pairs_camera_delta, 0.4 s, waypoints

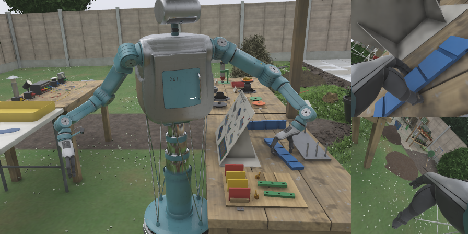R -487 245 1344, 4 94 32, 33 29 -90, 96, tips 15 -12 123, 21 106 124, 4 106 125. L 535 172 1431, 4 95 32, 99 -7 8, 74, tips 15 -2 125, 21 -91 126, 4 -91 125. Base. Camera 655, -4 -95 -32

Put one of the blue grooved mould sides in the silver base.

R: position x=+0 y=+0 z=+0 | L: rotation rx=+0.0 ry=+0.0 rz=+0.1 grip=-10 thumb thumb_x=+0 thumb_y=-4 thumb_z=+0 index index_x=+0 index_y=+4 index_z=+0 middle middle_x=+0 middle_y=+7 middle_z=+0 | base forward=+0 left=+0 turn_left=+0.0
